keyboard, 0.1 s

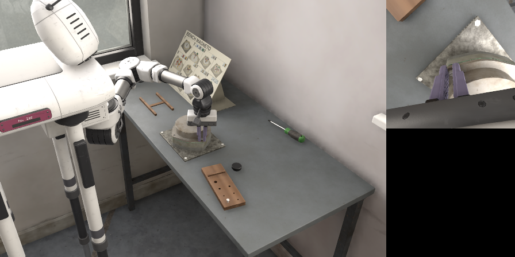R 31 994 1356, 0 100 0, -100 0 3, 9. Base. Camera 1065, 0 57 82, 100 0 0

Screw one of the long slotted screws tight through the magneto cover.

> e2 z10
